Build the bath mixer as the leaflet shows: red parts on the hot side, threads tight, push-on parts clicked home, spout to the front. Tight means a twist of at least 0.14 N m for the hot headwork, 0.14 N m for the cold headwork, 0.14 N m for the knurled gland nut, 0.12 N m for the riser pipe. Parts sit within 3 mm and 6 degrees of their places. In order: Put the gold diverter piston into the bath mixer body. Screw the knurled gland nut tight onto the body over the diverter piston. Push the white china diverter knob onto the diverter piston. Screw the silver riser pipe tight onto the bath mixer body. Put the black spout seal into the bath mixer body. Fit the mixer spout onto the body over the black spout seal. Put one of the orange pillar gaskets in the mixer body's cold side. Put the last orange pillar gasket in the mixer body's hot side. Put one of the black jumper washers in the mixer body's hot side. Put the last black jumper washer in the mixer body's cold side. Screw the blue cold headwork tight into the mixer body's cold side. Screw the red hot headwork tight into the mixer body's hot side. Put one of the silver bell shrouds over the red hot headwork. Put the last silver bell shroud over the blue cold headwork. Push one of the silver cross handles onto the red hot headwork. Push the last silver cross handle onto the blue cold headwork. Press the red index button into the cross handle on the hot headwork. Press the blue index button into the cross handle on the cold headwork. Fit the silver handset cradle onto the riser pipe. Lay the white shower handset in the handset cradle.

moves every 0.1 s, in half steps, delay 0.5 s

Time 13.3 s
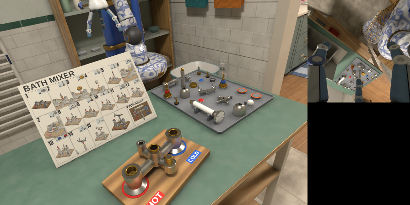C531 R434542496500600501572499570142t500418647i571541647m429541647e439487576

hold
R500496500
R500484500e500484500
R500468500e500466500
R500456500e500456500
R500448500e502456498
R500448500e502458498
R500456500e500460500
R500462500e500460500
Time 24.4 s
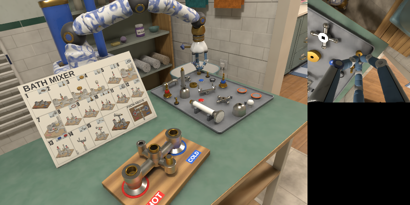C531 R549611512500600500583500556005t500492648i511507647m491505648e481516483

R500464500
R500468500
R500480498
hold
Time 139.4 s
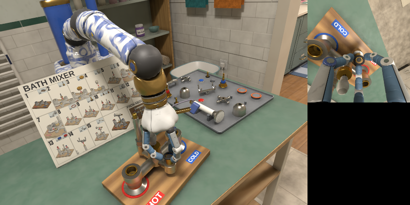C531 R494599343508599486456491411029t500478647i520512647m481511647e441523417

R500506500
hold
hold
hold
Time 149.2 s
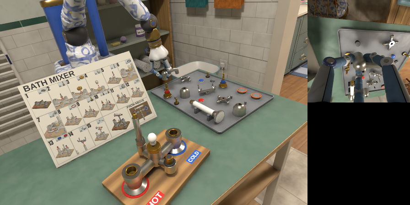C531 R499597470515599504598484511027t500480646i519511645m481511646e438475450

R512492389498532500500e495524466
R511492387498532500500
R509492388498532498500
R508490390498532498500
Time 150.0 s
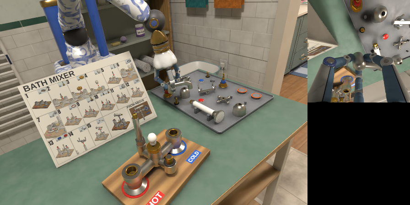C531 R504591422513599498592487464027t500480646i518511645m481511646e431482436

R491490389497534496500
R485490389497532496500e504546469
R477492390497532496500e502548469
R474492393495532497500e504548473
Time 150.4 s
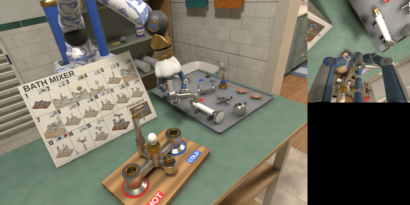C531 R505589398513599494581486443027t500480646i518511645m481511646e431488430

R470494394495532497500e509552474
R468498396497530496500
R474512415497524496500
R487528449495514497500
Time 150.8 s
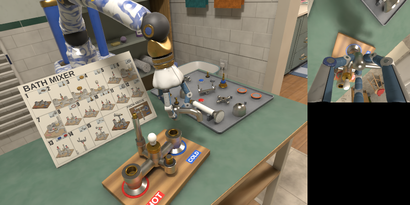C531 R503588373512599490564485425027t500480646i518511645m481510646e433497423

R496528478496506499500
R499514494
hold
hold
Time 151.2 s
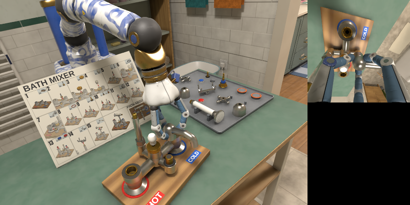C531 R496587350511598487544483412027t500480646i518511645m480510646e435510417

hold
R502504500498496502500t499522489i475487485
R502508500498492502500
R502512502498494502500
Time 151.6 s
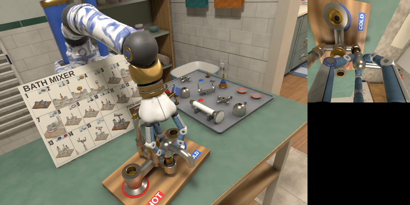C531 R494592343511598485538481409027t500480646i518511645m480510646e436518415

R500512502
R502512502
R502512500
R500514500
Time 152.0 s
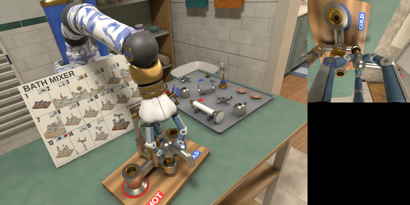C531 R494592343511598484539481410027t500480646i518511645m480510646e437518415

R498518500
R498514500
R500508500
R500506500
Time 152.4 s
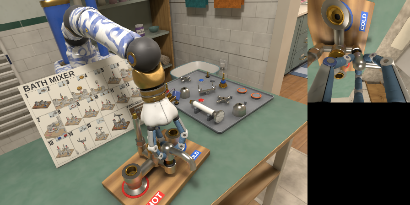C531 R494595343510598484542481411027t500480646i518511645m480510646e437520415

R500506500t499521489m529483479
R500508500
R500510500
hold
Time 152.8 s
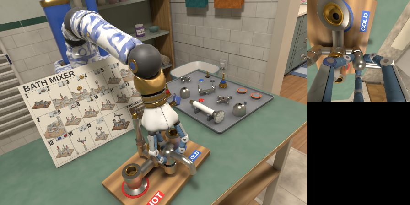C531 R494599343510598484542481411027t500480646i518511645m480510646e438521415

hold
R500502500
R500496500
R500494500
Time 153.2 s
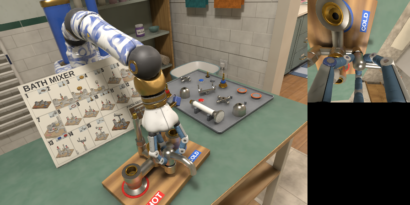C531 R494599343510598484542481411027t500480646i518511645m480511646e438521415

R500492500
hold
hold
Rt499511495i487493494m516490491
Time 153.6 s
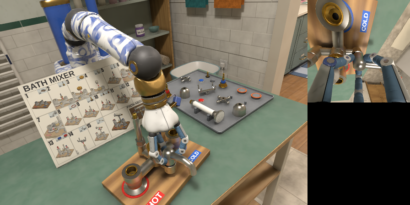C531 R494600343510598484542481411027t500480645i518511645m480511646e438522415

Rt500501500i499500500m501500500
R500494500t500499500i501501500m499501500
Rt500499500i501501500m499501500
Rt500499499i501501499m499501499
Rt500498499i502502499m499501499
Rt500498499m498501499
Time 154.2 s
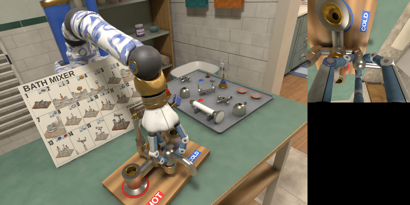C531 R494599343510598484542481411027t500479646i518511645m480511646e438521415

Ri502502500m499501500
R500488502
R505468503i500501500
R517456521502500502500
R533458550507500505500t500499501i500500501
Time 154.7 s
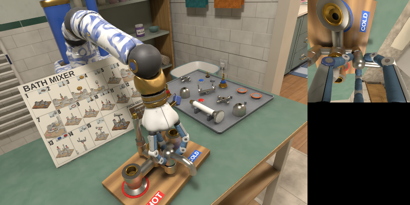C531 R494599343510598484542481411034t500476646i521512645m477512646e438521415

R544472573509500506500t500498501i501500501m500501500
R549492586511500506500i502500501
R548510592512500508500m499501500
R548518592512500508500t500499500
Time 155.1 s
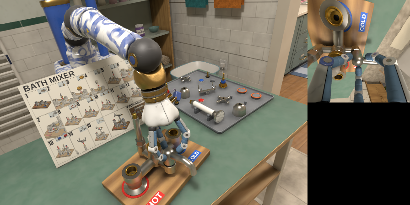C531 R495594344510598484542481411037t500475645i522514645m476513646e438520415

R547522590511500506500
R543522581511500506500e524510516
R534524564509500504500e522514510
R520528539507500503500
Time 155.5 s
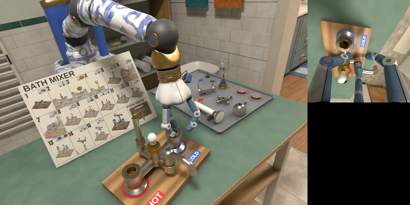C531 R505590360506599490542489410038t500473646i523514646m476514646e442513420

R511524522
hold
hold
hold
